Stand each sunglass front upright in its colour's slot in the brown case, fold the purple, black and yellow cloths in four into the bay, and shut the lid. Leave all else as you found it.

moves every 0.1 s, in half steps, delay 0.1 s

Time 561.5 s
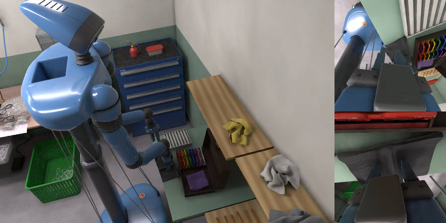C541 R463866518500600500530500405059e426768460 L445840557515596478594479473029e365764540

R498506496498500502493
hold
R498506496500500500493
hold
hold
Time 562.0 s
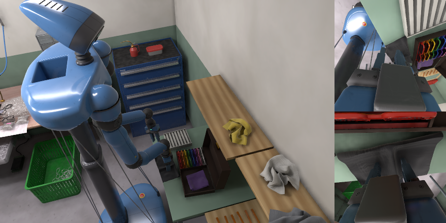C541 R463866518499600500530500405059e426768459 L445840557515596478594479473029e365764540

hold
hold
hold
R498506498498500500493
hold
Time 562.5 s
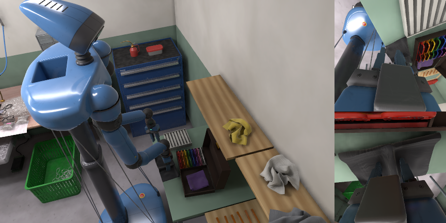C541 R463866518500600500530500405052e426768460 L445840557515596478594479473029e365764540

hold
R500506496
R500506496500500502493
hold
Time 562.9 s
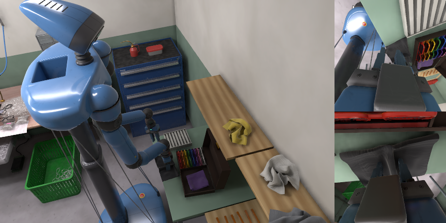C541 R463866518499600500530500405039e426768460 L445840557515596478594479473029e365764540

R498506496498500500500
hold
R498508496500500500493
hold
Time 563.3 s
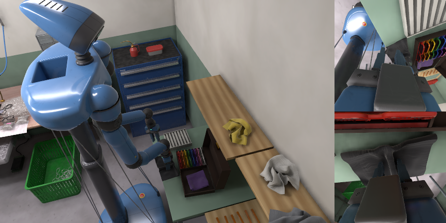C541 R463866518500600500530500405033e426768460 L445840557515596478594479473029e365764540

R498506496
hold
R498506496498500502493
hold
hold
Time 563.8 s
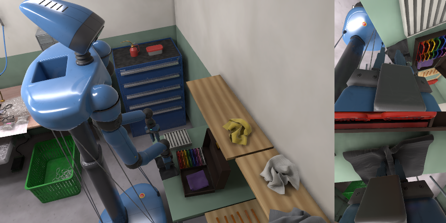C541 R463866518499600500530500405026e426768460 L445840557515596478594479473029e365764540

hold
R500508498500500500493
hold
R498506496
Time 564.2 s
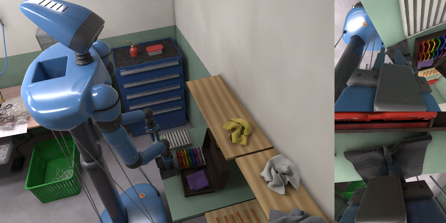C541 R463866518499600500530500405020e426768460 L445840556515596478594479473029e365764540

hold
R500506496498500500493
R498508496
hold
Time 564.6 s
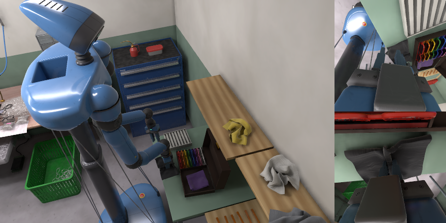C541 R463866518500600500530500405014e426768460 L445840557515596478594479473029e365764540

R498506496
R498506496500500502494
hold
R498508496
hold
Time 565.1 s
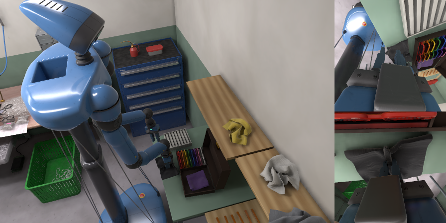C541 R463866518499600500530500405012e426768460 L445840557515596478594479473029e365764540

R498506496498500500494
hold
hold
hold
R498508496
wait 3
R500506496
R500504496500502500500
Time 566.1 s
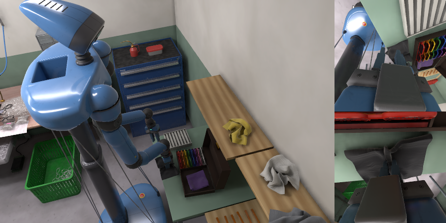C541 R463866518499600500530500405012e426768460 L445840557515596478594479473029e365764540

hold
R498502498
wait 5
R500502498
hold
hold
R500498498
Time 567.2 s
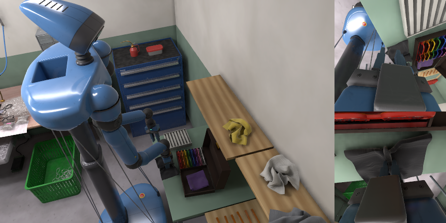C541 R463866518500600500529500404011e426768459 L445840557515596478594479473029e365764540

R500496498500500500516
hold
hold
hold
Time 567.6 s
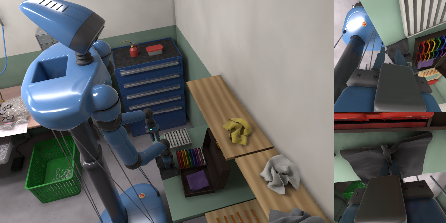C541 R463866518500600500529500404011e426768459 L445840557515596478594479473029e365764540

hold
hold
hold
R498500502
R498500504
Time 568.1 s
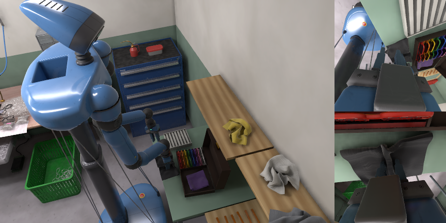C541 R463866518500600500529500404027e426768459 L445840557515596478594479473029e365764540

R498500506
hold
R500498502
hold
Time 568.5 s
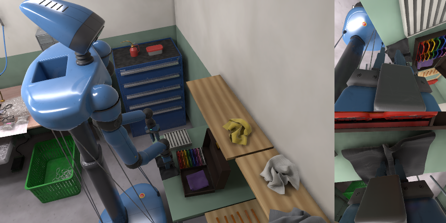C541 R462866519500600500529500404027e426768460 L445840557515596478594479473029e365764540

hold
hold
R500502500
R500506500
R500506500
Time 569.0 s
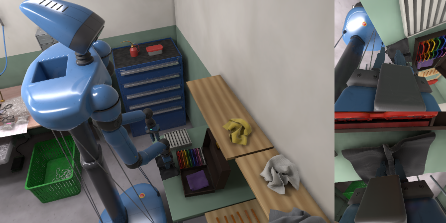C541 R463866519500600500529500404027e426768460 L445840557515596478594479473029e365764540

R500506500
R500508500
hold
R500506500
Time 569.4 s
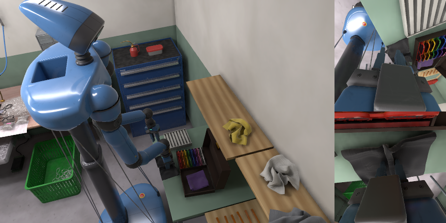C541 R463866519500600500529500404027e426768460 L445840556515596478594479473029e365764540

hold
R500506500500500500494
hold
R500504500500500500494
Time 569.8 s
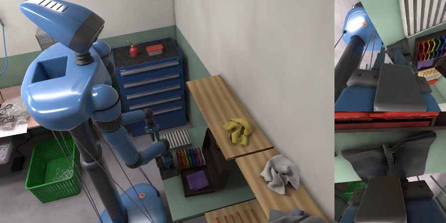C541 R463866519500600500529500404027e426768460 L445840557515596478594479473029e365764540

hold
hold
R498506500
R498506500500500500494
hold
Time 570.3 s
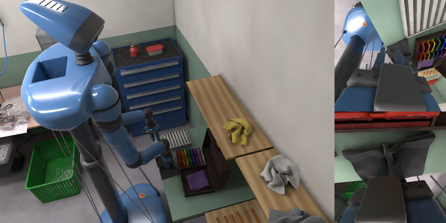C541 R463866519500600500529500404022e426768460 L445840557515596478594479473029e365764540

R500504498
R500506498
R500506498500500500494
hold
hold
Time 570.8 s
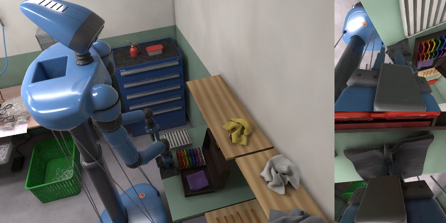C541 R463866519500600500529500404014e426768460 L445840557515596478594479473029e365764540

hold
R500506498498500500493
hold
hold
hold
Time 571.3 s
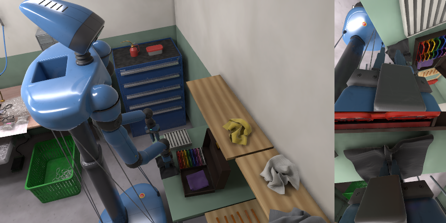C541 R463866519500600500529500404012e426768460 L445840557515596478594479473029e365764540

R498508496500500500494
hold
R498506496
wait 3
R500508496
hold
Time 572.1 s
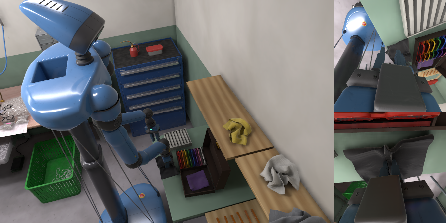C541 R463866519500600500529500404012e426768460 L445840557515596478594479473029e365764540

hold
R498506496500500500506
R498502496500500500515
R498500498498500500505
R500500498498500500519
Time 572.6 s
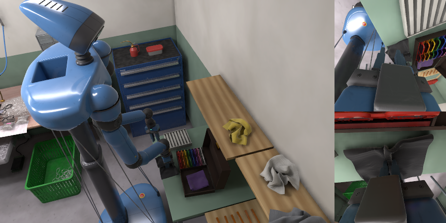C541 R463866519500600500529500404011e426768460 L445840557515596478594479473029e365764540

R500498500
hold
hold
hold
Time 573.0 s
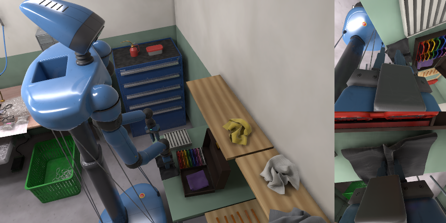C541 R462866519500600499529499404030e426768460 L445840557515596478594479473029e365764540

hold
R500498500500500500515
hold
hold
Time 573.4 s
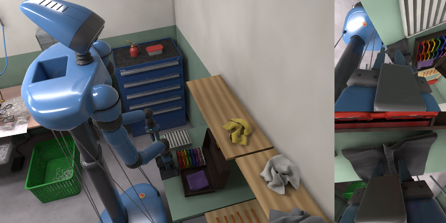C541 R462866519500600499529499404045e426768460 L445840557515596478594479473029e365764540

hold
R500500500500500500511
R500500502
R498498506500500500512
R498498506
